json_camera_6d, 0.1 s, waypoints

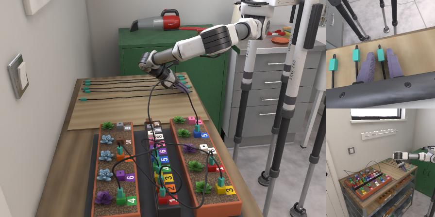R 104 -85 1360, 76 51 40, 14 47 -87, 24. Base. Camera 609, -1 -87 -48
{"arm": {"position": [0.104, -0.085, 1.360], "rotation": [0.631, -0.719, -0.292, 0.138, 0.475, -0.869], "gripper": 0.024}, "base": [0.000, 0.000, 0.000]}

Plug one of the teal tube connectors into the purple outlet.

{"arm": {"position": [0.103, -0.085, 1.360], "rotation": [0.631, -0.719, -0.292, 0.138, 0.474, -0.869], "gripper": 0.000}, "base": [0.000, 0.000, 0.000]}
